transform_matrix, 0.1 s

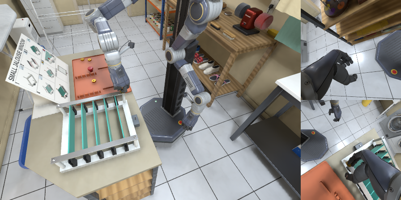R 436 56 1008, 0 -48 -88, 0 88 -48, 29, tips 15 25 125, 24 68 126, 6 69 125, -10 40 66, -21 39 60. L 150 349 706, -42 0 -91, -91 0 42, 38, tips 15 -20 124, 21 -73 125, 4 -74 125, -12 -74 122, -28 -76 110. Base. Camera 693 568 1547, -43 -48 -77, -75 66 1
right matrix: -1.000 0.000 0.005 0.436 -0.002 0.879 -0.477 0.056 -0.004 -0.477 -0.879 1.008; gripper: 0.029; thumb: 0.015 0.025 0.125; index: 0.024 0.068 0.126; middle: 0.006 0.069 0.125; ring: -0.010 0.040 0.066; little: -0.021 0.039 0.060
left matrix: 0.001 -0.906 -0.423 0.150 -1.000 0.000 -0.002 0.349 0.002 0.423 -0.906 0.706; gripper: 0.038; thumb: 0.015 -0.020 0.124; index: 0.021 -0.073 0.125; middle: 0.004 -0.074 0.125; ring: -0.012 -0.074 0.122; little: -0.028 -0.076 0.110
base: 0.000 0.000 0.000

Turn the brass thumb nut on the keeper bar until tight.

right matrix: -0.878 -0.423 0.224 0.444 -0.479 0.774 -0.414 0.058 0.002 -0.471 -0.882 1.008
left gripper: 0.039; index: 0.021 -0.074 0.126
